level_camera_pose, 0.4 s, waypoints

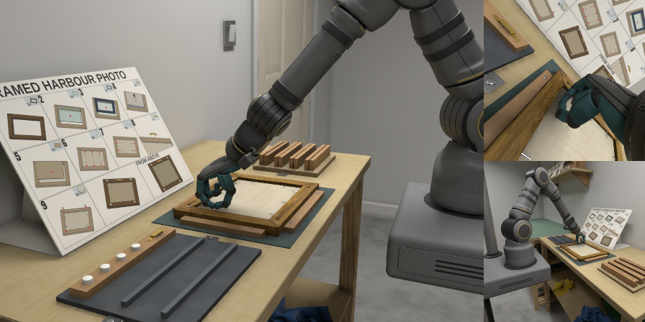R -53 336 853, 1 100 1, -91 0 41, 0, tips 15 33 90, 16 43 92, 6 38 54. Base. Camera 352, 0 27 96, 100 0 0
R487584463501600501409500541000t500500500i500500500m500500500 B500500500

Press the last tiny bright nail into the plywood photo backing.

Rt501504498i501496497
